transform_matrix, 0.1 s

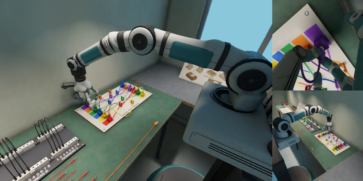R 765 79 828, -4 -7 -100, -10 -99 8, 40, tips 0 -5 145, 74 -24 147, 1 21 147, -34 46 147, -112 -36 129. Base. Camera 162 532 1367, 41 -74 -54, -85 -52 7
matrix: 0.994 -0.103 -0.039 0.765 -0.106 -0.992 -0.072 0.079 -0.031 0.076 -0.997 0.828; gripper: 0.040; thumb: 0.000 -0.005 0.145; index: 0.074 -0.024 0.147; middle: 0.001 0.021 0.147; ring: -0.034 0.046 0.147; little: -0.112 -0.036 0.129
base: 0.000 0.000 0.000

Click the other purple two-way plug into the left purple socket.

matrix: 0.992 -0.101 -0.078 0.766 -0.106 -0.992 -0.068 0.079 -0.071 0.075 -0.995 0.826; gripper: 0.025; thumb: 0.000 0.007 0.137; middle: -0.002 -0.001 0.138; ring: -0.034 0.047 0.146; little: -0.111 -0.036 0.130
